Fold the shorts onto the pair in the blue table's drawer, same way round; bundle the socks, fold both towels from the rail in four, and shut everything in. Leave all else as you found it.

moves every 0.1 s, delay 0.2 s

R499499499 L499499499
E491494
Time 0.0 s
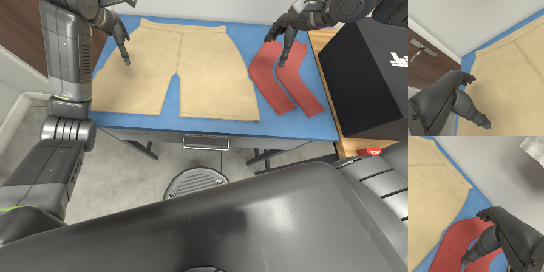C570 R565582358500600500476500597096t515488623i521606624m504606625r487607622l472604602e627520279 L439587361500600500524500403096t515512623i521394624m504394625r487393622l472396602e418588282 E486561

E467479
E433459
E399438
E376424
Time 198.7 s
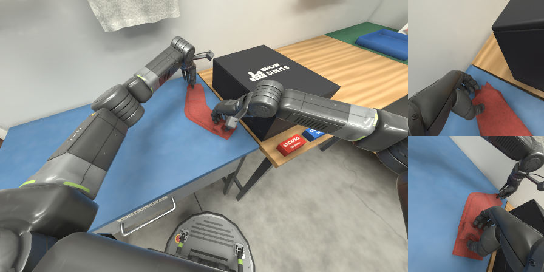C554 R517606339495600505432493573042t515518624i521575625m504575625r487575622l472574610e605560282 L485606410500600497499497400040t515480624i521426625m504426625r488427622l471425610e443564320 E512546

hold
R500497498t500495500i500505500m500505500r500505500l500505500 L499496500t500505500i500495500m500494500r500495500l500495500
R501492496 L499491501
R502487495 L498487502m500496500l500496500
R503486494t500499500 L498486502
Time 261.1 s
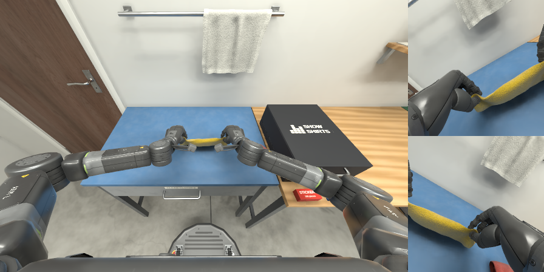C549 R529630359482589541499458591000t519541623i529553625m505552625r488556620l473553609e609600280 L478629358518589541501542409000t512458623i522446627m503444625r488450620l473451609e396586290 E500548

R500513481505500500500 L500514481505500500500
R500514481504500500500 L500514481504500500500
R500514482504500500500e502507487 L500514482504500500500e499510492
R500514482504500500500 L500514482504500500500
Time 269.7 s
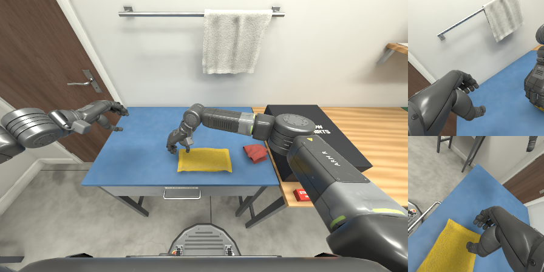C549 R475633344514599499401514503046t515516624i521577625m504577625r487578622l472580610e564572315 L425588347524589538485542411047t515484625i521423626m504422626r488422622l472420610e366553242 E500548

R485525493500498502500t500502500i500499500m500499500
R486524494501498502500t500506500i500497500m500498500e486514496
R492521496t500497500i500499500e490510497
R498517498500499501500e495508497
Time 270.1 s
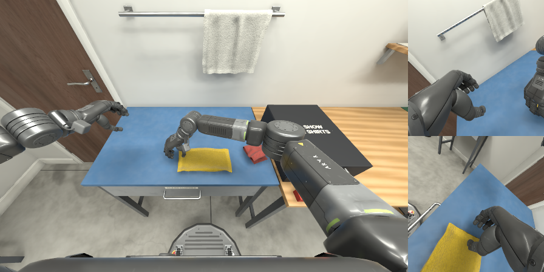C549 R470642342511599499401511500040t515521624i521576625m504576625r487576622l472577610e560577314 L425588347524589538485542410047t515484625i521423626m504422626r488422622l472420610e366553242 E500548

R501511500 L502498499
R501507499
R501505499
R501505499
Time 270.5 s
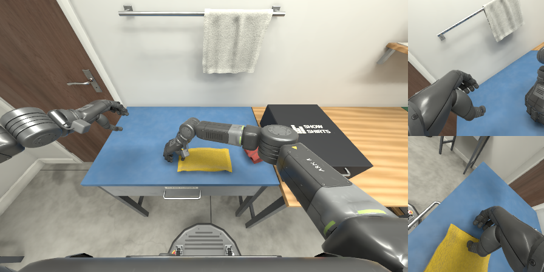C549 R469648341510599500401510499041t515518624i521575625m504575625r487576622l472577610e557581313 L425588347524589538485542411047t515484625i521423626m504422626r488422622l472420610e366553242 E500548

hold
hold
Rt499501501i500502501
hold
Rt500502500i500499500m500499500r500497500l500499500
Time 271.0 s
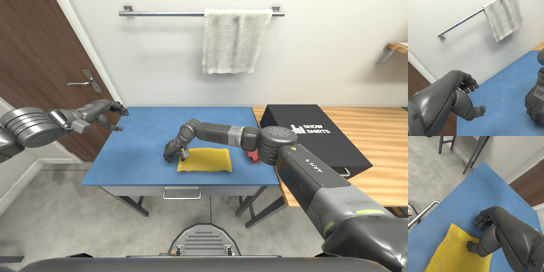C549 R468649341510600500400510499041t515518624i521574625m504574625r487576622l472577610e557582313 L425588347524589538485542411047t515484625i521423626m504422626r488422622l472420610e366553242 E500548

R503503499t500504499i500499500r500493500l500494500
R504503499500500499500t500509498i500496499m500497499r500493500l500493500
R505502499500500498500t501518497i500491499m500495499
R505502499t501518496i500490498m500495499
R504502499500500498500t502523493i500487497m500493499r500498500l500498500
